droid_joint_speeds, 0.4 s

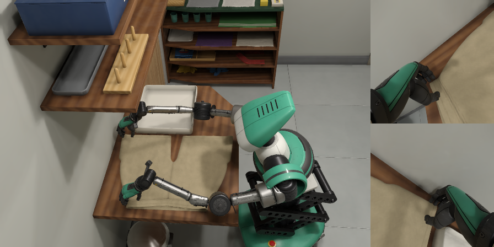R joints 102 33 -49 46 -135 71 -161, 800 -375 51, 2 -1 -100, 97 -26 3, 36, tips 15 21 124, 21 72 125, 4 72 125, -12 73 122, -27 75 109. L joints 101 4 -48 44 41 -72 15, 796 43 46, 2 0 -100, -97 26 -2, 36, tips 15 -21 124, 21 -72 125, 4 -72 125, -12 -73 122, -27 -75 109. Torso joints 77. Base. Camera 591 1082 1552, -6 -70 -71, -98 16 -7

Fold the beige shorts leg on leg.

[0.09, -0.14, -0.02, -0.34, -0.01, -0.13, -0.12, 0.62, 0.000, 0.000, 0.000, 0.000, 0.000, 0.000, 0.000, 0.000, 0.000, 0.000, 0.000, 0.000, 0.000, 0.000, 0.000, 0.07, -0.11, 0.03, -0.32, 0.04, 0.15, -0.15, 0.62, 0.000, 0.000, 0.000, 0.000, 0.000, 0.000, 0.000, 0.000, 0.000, 0.000, 0.000, 0.000, 0.000, 0.000, 0.000, 0.000, 0.000, 0.000, 0.000]
